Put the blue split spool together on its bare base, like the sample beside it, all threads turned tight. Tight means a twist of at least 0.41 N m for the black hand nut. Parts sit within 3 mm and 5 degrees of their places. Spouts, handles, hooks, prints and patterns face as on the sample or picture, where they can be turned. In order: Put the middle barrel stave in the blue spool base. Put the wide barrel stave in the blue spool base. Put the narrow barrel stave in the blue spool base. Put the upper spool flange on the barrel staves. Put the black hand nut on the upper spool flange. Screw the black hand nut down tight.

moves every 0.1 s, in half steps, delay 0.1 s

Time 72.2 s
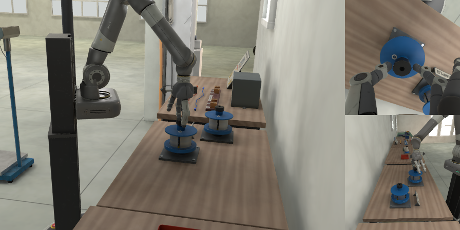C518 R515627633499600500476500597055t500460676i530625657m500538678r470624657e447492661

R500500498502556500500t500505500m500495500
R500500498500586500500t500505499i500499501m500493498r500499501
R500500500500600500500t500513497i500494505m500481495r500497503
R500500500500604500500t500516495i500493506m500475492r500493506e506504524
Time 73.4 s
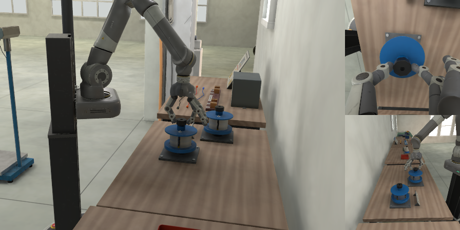C518 R515627633500600500596500473043t500465676i530607670m500532678r470608669e451495674

R500500500500610500500t500508499i500492504m500489498r500493504
R498500500500610500500i500494503r500492504e521526560
R500502500500610500500t500507499i500495502m500490498
R500502500500608500500t500505499m500493499
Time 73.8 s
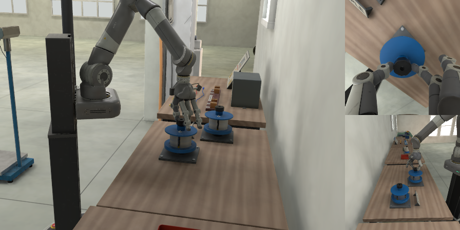C518 R515627633500600500543500410042t500466676i530599674m500531678r470600674e455500686

R500500500500608500500t500503499i500501500m500495499r500501499
R500502500500610502500i500506497m500496499r500506497e534558573
R500502500500610502500t500502499i500509495m500498499r500510495
R500502500500610500500i500511494r500512494
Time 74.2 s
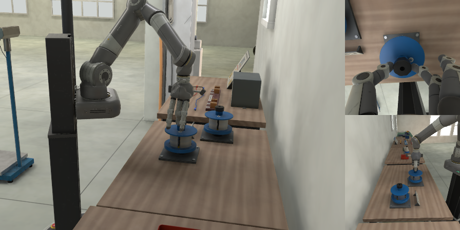C518 R515627633500600500460500408043t500465676i530600674m500531678r470599674e462510701

R500502498500610500500t500501500i500511493r500511493
R500502500500610500500t500504499i500507496m500494499r500506496
R500502500500610500500t500507499i500498501m500490498r500498501
R500500500500610500500t500508498i500493505m500488497r500492505
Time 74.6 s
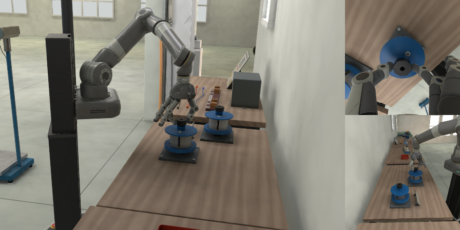C518 R515627633500600500404500471043t500465676i530612667m500532678r470612667e469526714

R500502498500610502500i500492505r500492505
R500502498502608502500t500505499i500493504m500492498r500492504
R500500500502592500500t500502499i500499500m500496499r500499500
R500500500500566500500t500499500i500505497m500500501r500505497
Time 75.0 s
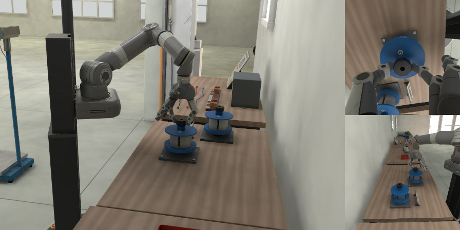C518 R515627633500600500415500553042t500466676i530604672m500532678r470603672e476544722

R500500500500520500500t500498500m500501500
R500500498500470500500t500497500m500503500
R498502498500430500500t500496500m500504499
R498500500500404500500t500493500i500505496m500507500r500506496
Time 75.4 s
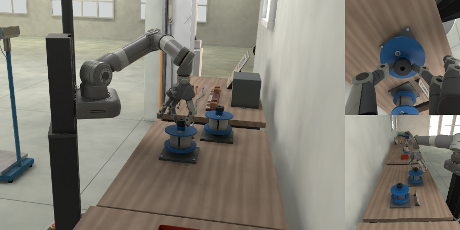C518 R515627633500600500426500567046t500464676i530609669m500534678r470608669e477548723

R500500502500394500500i500510493r500511492
R500500500500394500500i500512491r500512492
R500498500500394500500i500509492r500510493
R500498500500394500500i500506495r500506495
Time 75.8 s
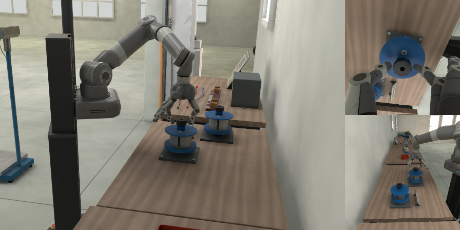C518 R515628633500600500400500495058t500458676i530618663m500540678r470618663e471531717

R500498500500394500500r500503497
R500500500500394498500i500502498r500502498
R500500500500394498500r500504496
R498498500500394500500i500501499
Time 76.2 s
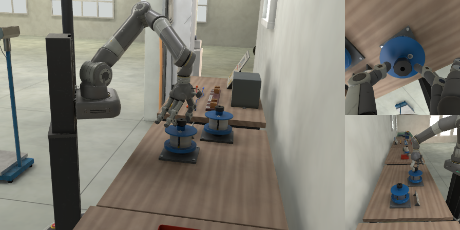C518 R515628633500600500436500423059t500458676i530624657m500540678r470621660e464515705

R500498500500394500500i500503497
R500500498500394500500i500503497r500505496e473458440
R500500498500394500500i500504496
R500498502500396500500i500503497r500503497
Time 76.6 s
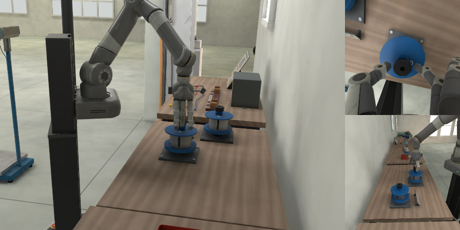C518 R515628633500600500515500401059t500458676i530621660m500540678r470622659e458503691

R500498500500396498500
R500500500500394500500
R500500500500394500500i500503497e486484457
R500500500500394500500
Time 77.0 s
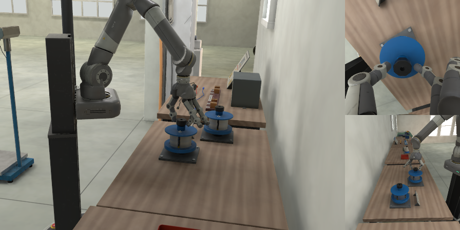C518 R515627633500600500583500444059t500458676i530620661m500540678r470625656e452496677

R498500500500394500500i500503497
R500498498500394500500i500503497
R500500500500394500500i500506494
R500500500500394500500
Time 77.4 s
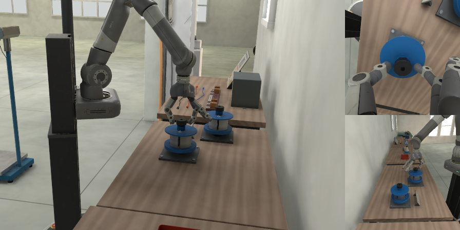C518 R515627633500600500597500523059t500458676i530618663m500540678r470625656e449494669

R500500500500396500500
R500500500500398500500e497496486
R500500500500398500500
R500500500500398500500
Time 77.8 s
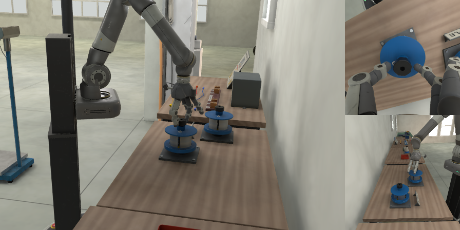C518 R515627633500600500550500587059t500458676i530619662m500540678r470625656e448493664

R500500498500406500500t500502500m500497500r500499501
R500500498500422500500t500508499i500503497m500487498r500495504
R500500502500446500500t500503500i500506495m500495499r500499501
R500498502500476500500t500500501i500505496m500502500r500501499
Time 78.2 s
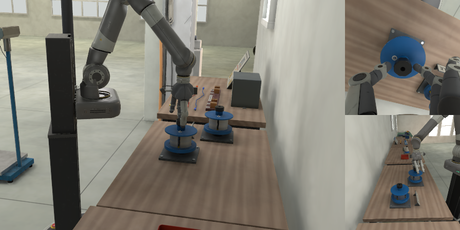C518 R515628632500600500481500598053t500460675i530618662m500536678r470624658e447492660

Rm500506501
R500500500500500500500i500503497m500504501
Rt500499500
hold
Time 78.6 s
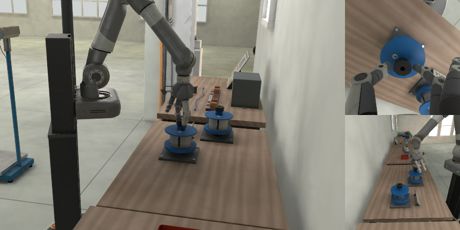C518 R515627633500600500470500595055t500460676i530623659m500538678r470625657e447492660

R500500500500504500500t500506500m500495500
R500500500500514500500t500506500
R500502500500536500500m500495500
R500502500500568500500t500506498i500499501m500491498r500498502
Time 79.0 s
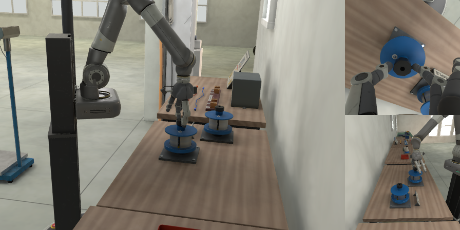C518 R515627633500600500475500597049t500463676i530624657m500535678r470625657e447492660

R500500500500592500500t500502500i500501500m500498500r500500501e506504520
R500500500500602500500t500506498i500497503m500491498r500497503
R500500500500602500500t500511497i500493506m500484496r500493506
R500500500500604500500t500512497i500491508m500483495r500490508
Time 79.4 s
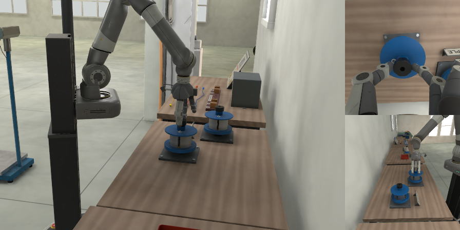C518 R515628633500600500538500593044t500465676i530625657m500533678r470624658e448493663

R500498500500606500500t500510498i500491507m500486497r500491507
R500498500500606500500t500509498i500492506m500488497r500494504e509506529
R500500500500606500500t500507499i500492506m500490498r500497502
R500500500500608500500t500506499i500492505m500491498
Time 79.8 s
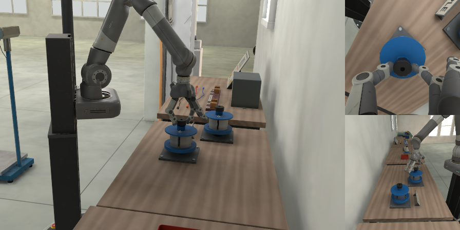C518 R515628633500600500593500536043t500466676i530614666m500532678r470609670e449494668

R500500500500610500500t500505499i500495503m500493498
R500500500500610500500i500499500m500494499r500504497e514516545
R500500500500612500500t500504499i500499500m500495499r500505496
R500500500500612500500r500507495
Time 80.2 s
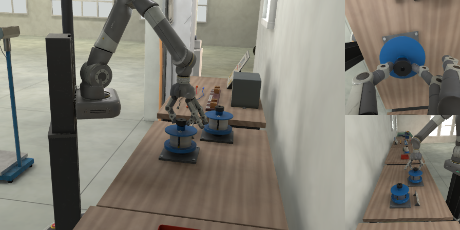C518 R515628633500600500589500454043t500466676i530606671m500532678r470606672e452496676

R500500500500610500500i500498501
R500500500500610502500r500508494e528536566
R500500500500612502500
R500500500500612500500t500505499m500493498r500505496
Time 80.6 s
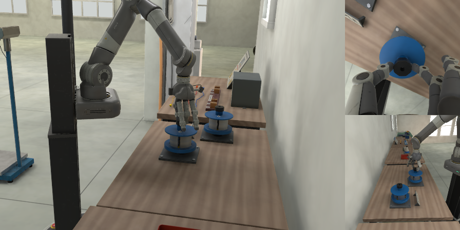C518 R515628633500600500522500402044t500465676i530605671m500533678r470608670e457502689

R500500500500610500500i500499501
R500500500500610500500i500498501r500505497
R500500500500612500500i500497501
R498500500500612500500t500506499m500492498r500504497
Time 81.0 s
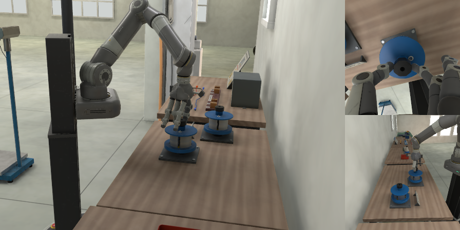C518 R515628633500600500440500420044t500465676i530604672m500532678r470607671e464514704

R500500500500610500500i500497502m500491498r500502499
R500500500500610500500i500496502r500500499
R498500500500612500500m500492498r500501499
R500500500500612502500t500505499r500499500
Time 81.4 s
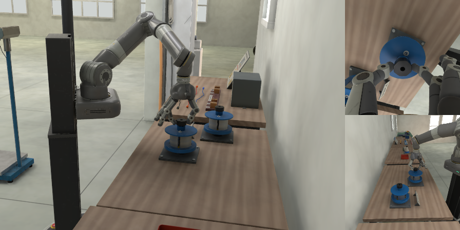C518 R515628633500600500400500495043t500466676i530600674m500533678r470609670e471531717

R500500500500608502500t500504499i500501500m500494499r500496502
R500500500500588500500t500502500i500501500m500498500r500498501
R500500500500558500500t500499500m500501500r500501499
R500502500502510500500t500498500m500502500
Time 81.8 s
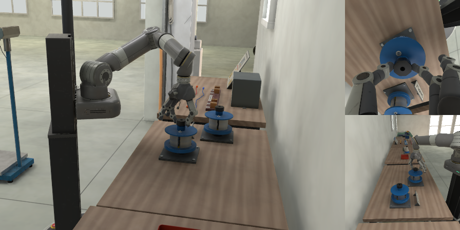C518 R515628633500600499426500568044t500465676i530599674m500533678r470606671e477548723

R500502500500460500500t500497500m500503500r500502499
R498500498500424500500t500496500m500504500
R498498500500402500500t500493500i500510494m500505500r500507496
R500498500500394500500t500495500i500516490r500511492
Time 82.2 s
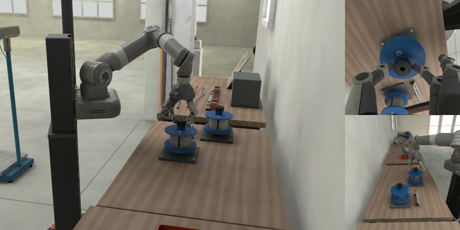C518 R515628633500600500414500550050t500463676i530599675m500536678r470609669e475543722

R500500500500394500500i500516490m500503500r500511491
R500500500500394500500i500515490r500505496
R500498500500394500500i500511492r500507494
R500498500500394500500i500507494r500508493
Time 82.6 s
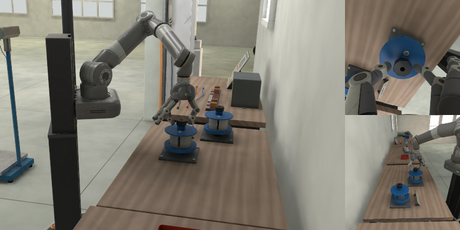C518 R515628633500600500404500471058t500458676i530617663m500540678r470617664e469526713

R500500500500394500500r500505496e472438448
R500500500500394500500i500503498r500504496
R500500500500394500500i500505496r500502498
R500498500500394500500i500503497
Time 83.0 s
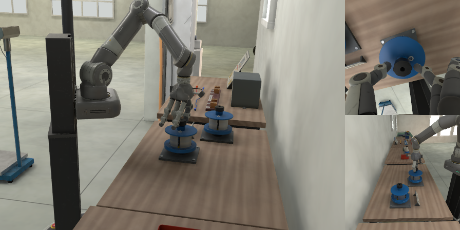C518 R515628633499600500458500409059t500458676i530622660m500540678r470623658e463511701

R500498500500394500500
R500500500500394500500
R498500500500396500500e477470444
R498498500502394500500
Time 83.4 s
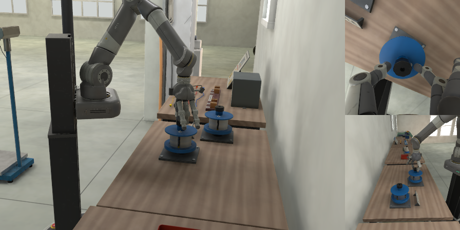C518 R515628633499600500539500408059t500458676i530625657m500540678r470625657e456501686

R500498500502394500500
R500500498500396500500
R500500500500394500500e487488465
R500500502500394500500
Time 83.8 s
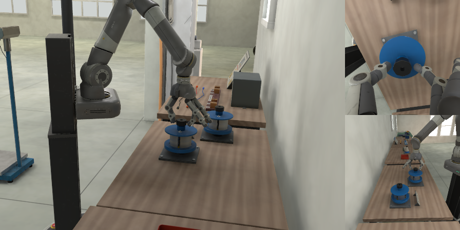C518 R515628633500600500594500466059t500458676i530625657m500540678r470625657e452495674

R500500500500394500500
R500500498500394500500
R500498498500394500500
R500500500500396500500
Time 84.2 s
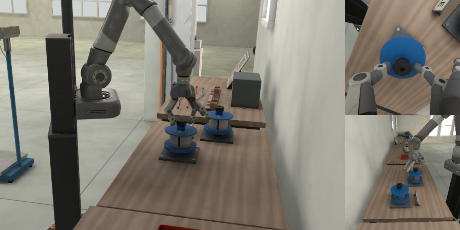C518 R515628633500600500588500547059t500458676i530625657m500540678r470625657e449494667

R500500500500398500500
R500500500500400500500e497498488
R500500500500400500500t500501500m500499500
R500500500500408500500t500503499i500499501m500496499
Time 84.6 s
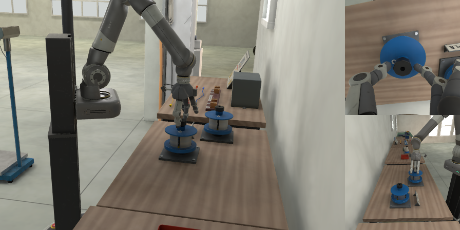C518 R515628633500600500528500596059t500458676i530625657m500540678r470625657e448493662

R500500500500424500500t500508498i500495504m500489498r500495504
R500500500500452500500t500504499i500499501m500495499r500499501
R500500500500482502500t500499501i500501499m500502501r500501499
Rt500497501m500505501
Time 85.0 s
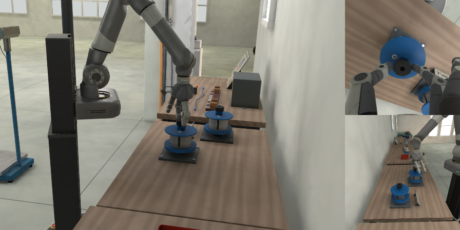C518 R515628633500600500471500596047t500463675i530622659m500533677r470622659e447492660

R500500500500500500500
hold
Rt500501500m500499500
R500498500500506500500t500505500m500495500
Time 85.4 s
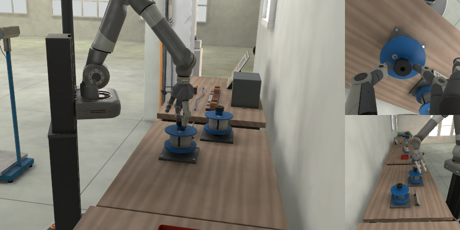C518 R515628633500600500470500595054t500460676i530624657m500538678r470624657e447492660

R500498500500516498500
R500498502500542498500m500496500
R500500502500576500500t500508499i500498502m500489498r500498502
R500500500500596500500t500516496i500493506m500477493r500493506
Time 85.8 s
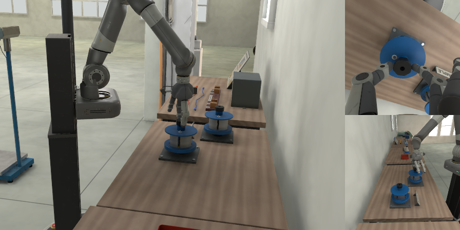C518 R515628633501600500486500599046t500464676i530624657m500534678r470624657e447492660

R500500500502602500500t500520494i500493506m500472490r500493506e508502519
R498500500502602500500t500514496i500492506m500480494r500492506
R500500500500604500500t500509498i500492506m500487497r500492506
R500500502500606500500t500505498i500492506m500493498r500492506
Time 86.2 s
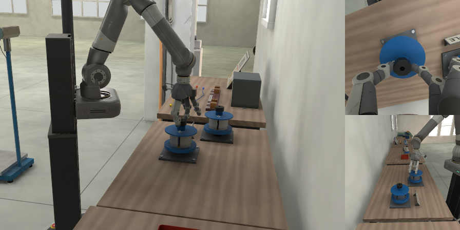C518 R515628633500600500559500581040t500467676i530617663m500530677r470617663e448493664

R500500502500606500500t500503499i500492505m500495499r500492505
R500500502500606500500t500501499i500492505m500498499r500492505e509508531
R498500502500608500500i500495503r500495503
R498500502500610500500t500505499i500496502m500495499r500496502
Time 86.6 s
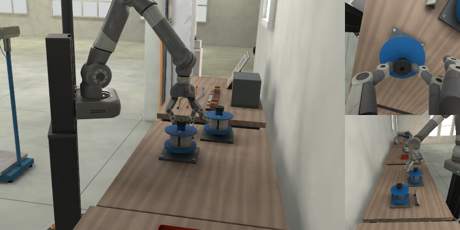C518 R515628633500600500599500512043t500465676i530607670m500531678r470607670e450494670

R500500500502610500500t500508499i500496502m500490498r500496502e516514543
R500500498502612500500t500512497i500495502m500482495r500495502
R500500500500612500500i500495503r500495503
R500500500500612500500t500510498i500495503m500484496r500495503
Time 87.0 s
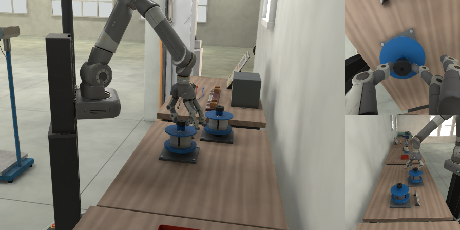C518 R515628633500600500574500432041t500467675i530602673m500531677r470602673e453497679

R498500500500610500500t500508498i500495502m500487497r500495502e524534564
R498502500500610500500t500507499m500489498
R498502500500612500500t500505499i500498501m500491498r500498501
R498502500500612500500t500504499m500493498
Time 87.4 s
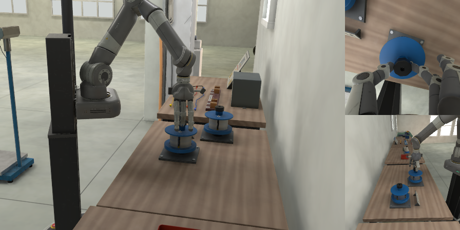C518 R515628633501600500496500400041t500467675i530595676m500532678r470595676e458504693

R498502500500610502500t500503500i500503499m500494499r500503499
R498502502502610502500i500506497m500495499r500506497
R498502502502612500500i500508496r500508496
R498502500500612500500t500503499i500508496m500495499r500508496
